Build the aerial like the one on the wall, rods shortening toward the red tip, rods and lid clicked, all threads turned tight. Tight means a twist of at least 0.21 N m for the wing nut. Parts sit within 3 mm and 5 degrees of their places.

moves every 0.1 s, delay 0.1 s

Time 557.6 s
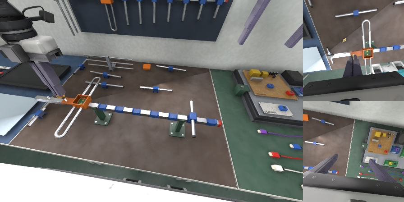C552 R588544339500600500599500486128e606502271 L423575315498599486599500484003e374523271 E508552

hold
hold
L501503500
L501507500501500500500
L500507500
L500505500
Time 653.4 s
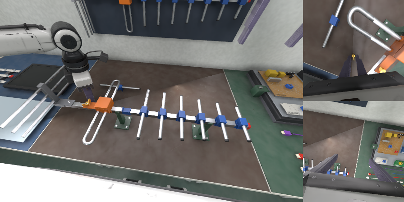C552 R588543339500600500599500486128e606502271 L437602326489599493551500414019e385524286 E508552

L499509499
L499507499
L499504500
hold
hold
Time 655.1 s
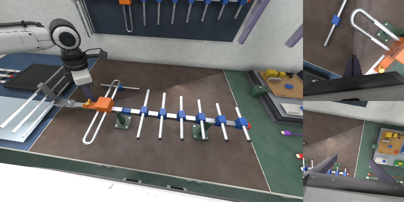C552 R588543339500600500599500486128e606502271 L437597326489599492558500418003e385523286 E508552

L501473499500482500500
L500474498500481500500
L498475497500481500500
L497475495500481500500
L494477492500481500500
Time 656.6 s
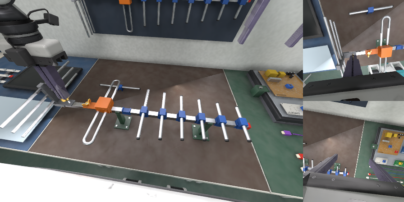C552 R588543339500600500599500486128e606502271 L428575312498599486599500485003e375519271 E508552

hold
hold
hold
L500503500
L500507500
L500507500501500501500
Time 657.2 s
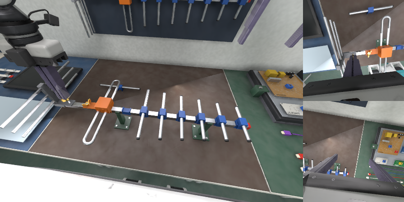C552 R588543339500600500599500486128e606502271 L428576312498599486599500486003e375520271 E508552

L500505501
L500505500
L500505500
hold
hold
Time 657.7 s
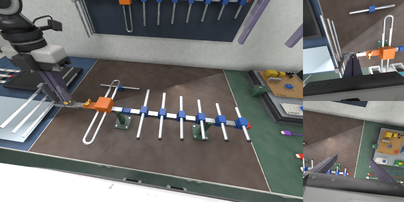C552 R588543340500600500599500486128e606502271 L428579312497599487599501486003e375521271 E508552

L500502500500500500527
hold
hold
hold
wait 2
L500500500
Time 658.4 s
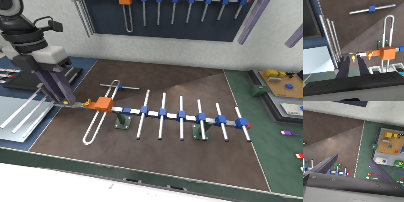C552 R588543339500600500599500486128e606502271 L428579312497599487599501486030e375521271 E508552

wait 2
L500496500501498500500
L500492500502495500500
L500492500505493499500
L500495500507491499500
L500498500507489500500
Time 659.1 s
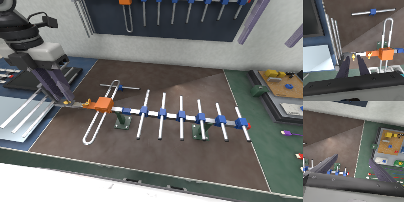C552 R588543339500600500599500486128e606502271 L428576312499600492600501494030e373521268 E508552

L500499501507486500500
L500500500504475500500
L500500500501463500500
L500500500500457500500e499498498
L500500500500455500500
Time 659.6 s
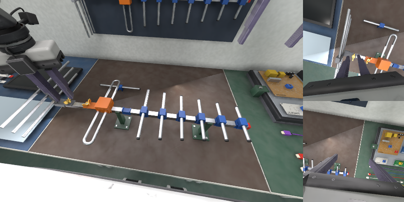C552 R588543339500600500599500486128e606502271 L428576312499600500591501542030e371522265 E508552

L500500500500455500500
L500500500500455500500
L500500500500455500500e499498498
L498500502500459500500
L490501512500475500500
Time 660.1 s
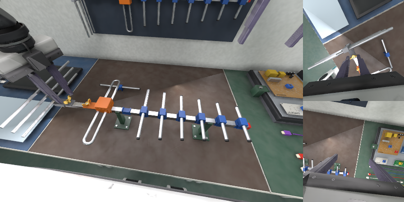C552 R588543339500600500599500486128e606502271 L428576312500600499528501596030e371521265 E508552

L482503520500491500500
L487508514
L497511505
L505508507
L510503511
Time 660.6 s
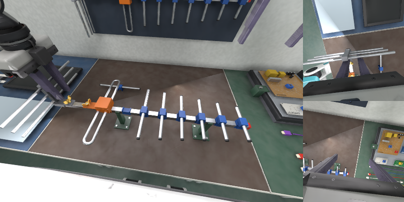C552 R588543340500600500599500486128e606502271 L423579319500600499513501599030e372522266 E508552

L514500507
L517500501
L519500497e506492508
L519500495e505492506
L512500490
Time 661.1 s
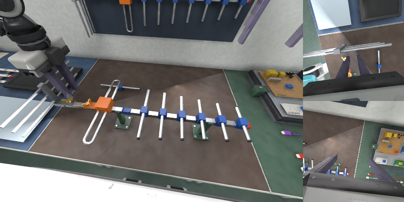C552 R588543339500600500599500486128e606502271 L432580320499600500514501599030e376519272 E508552

L504500486
L498500484
L493500484
L486500490
L481500498
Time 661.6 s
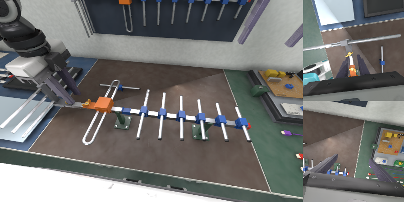C552 R588543340500600500599500486128e605502271 L432580314500600500514500599030e372521267 E508552

L480501503
L482500506
L488500510
L496500515
L503500516
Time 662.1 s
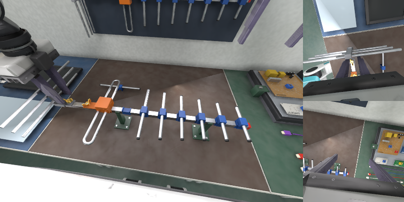C552 R588543340500600500599500486128e606502271 L424580317500600499514501599030e371523265 E508552

L509500515
L514500509
L517500501
L519500497e506491507
L518500494e505493506
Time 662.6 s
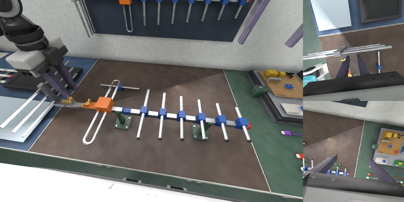C552 R588543339500600500599500486128e606502271 L430580321499600499514501599030e375519271 E508552

L511500489e500499500
L504500485e496502494
L500500489
hold
hold
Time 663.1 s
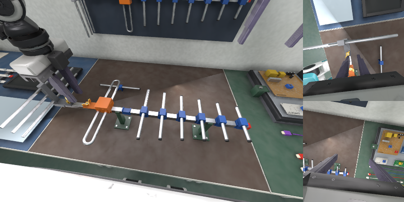C552 R588543339500600500599500486128e606502271 L434580316500600500514500599029e375519270 E508552

hold
L495500494
L490501490
L485501493
L481500500
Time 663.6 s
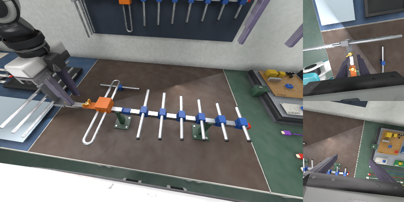C552 R588543340500600500599500486128e606502271 L431580314500600500514500599029e372521267 E508552

L480500504
L483500507
L490500512
L497500516
L505500516
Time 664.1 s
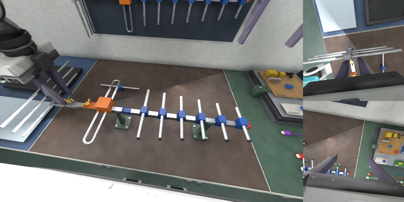C552 R588543340500600500599500486128e606502271 L423580318500600499514501599030e371523266 E508552

L511500513
L515500507
L518500500
L519500496
L517500493
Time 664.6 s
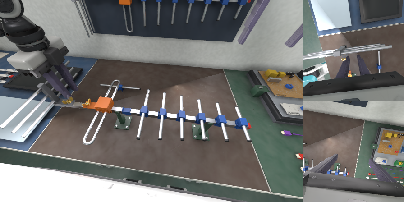C552 R588543339500600500599500486128e606502271 L430580321499600499514501599030e375520272 E508552

L509499489e500495498
L502500484
L495500484
L490500486
L483500494
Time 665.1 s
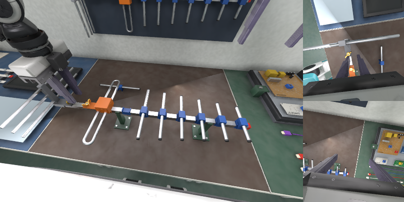C552 R588543340500600500599500486128e606502271 L432580314500600500514500599030e373521268 E508552

L480501500
L480500505
L484500508
L491500512
L498500516
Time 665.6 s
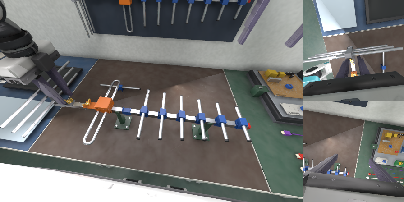C552 R588543339500600500599500486128e606502271 L424580316500600499514501599030e371523264 E508552

L506500516
L512501512
L516500505
L518500499
L519500495
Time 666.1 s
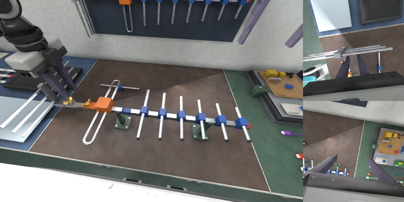C552 R588543339500600500599500486128e606502271 L429581321499600499514501599030e375520271 E508552

L515500491
L508500487
L501500484
L494500485
L487500489
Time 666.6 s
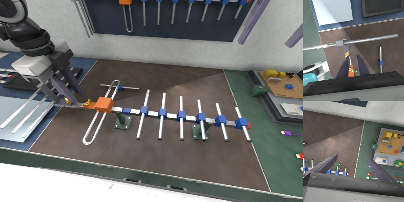C552 R588543339500600500599500486128e606502271 L433581315500600500514500599029e374521269 E508552

L482500496
L480501501
L481501506
L486500507
L500498498
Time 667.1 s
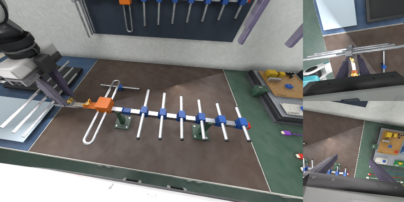C552 R588543339500600500599500486128e606502271 L425581315500600499514501599030e371524264 E508552

L513496490e501494501
L512497491
hold
hold
hold
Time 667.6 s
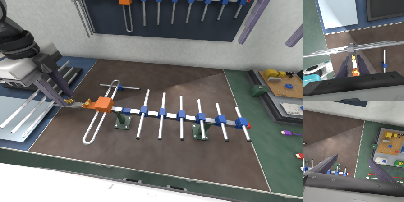C552 R588543339500600500599500486128e606502271 L428580312500600500514500599030e371522265 E508552

L500500500500500500470
hold
hold
hold
hold
hold
